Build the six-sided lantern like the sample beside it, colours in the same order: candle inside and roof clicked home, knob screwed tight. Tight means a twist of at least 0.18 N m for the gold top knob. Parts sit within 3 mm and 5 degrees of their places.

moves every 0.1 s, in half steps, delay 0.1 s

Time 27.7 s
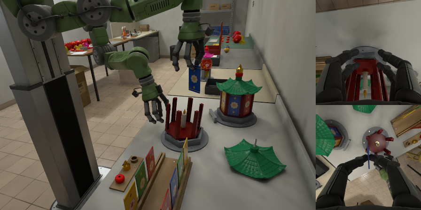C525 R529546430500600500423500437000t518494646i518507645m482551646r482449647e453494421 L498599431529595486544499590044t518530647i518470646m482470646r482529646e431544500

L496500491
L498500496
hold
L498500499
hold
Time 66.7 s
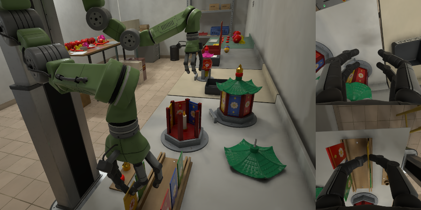C525 R481589336500600500406500534000t518494645i518507646m482551646r482449647e423526387 L543570500506600496555500583044t518530647i518470646m482470647r482530647e465529506

R502418501
R501398506
R504384509
R510384518
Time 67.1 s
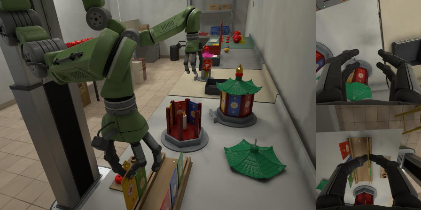C525 R482572336501600499406501534000t518494645i518507646m482551646r482449647e424520387 L543570500506600496555500583044t518530647i518470646m482470647r482530647e465529506

R525396539502498501500
R540416563
R556440587
R568460602e532464532 Le503502499
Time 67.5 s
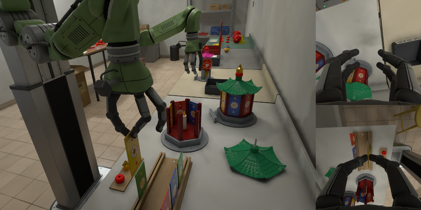C525 R488551346500600500406501533000t518494645i518507646m482551646r482449647e428511390 L543570500506600496555500583044t518530647i518470646m482470647r482530647e465529506

R573474610e535472534
R572480611e541482533
R569486612e541480536 Le503502499
R571486613e546478536
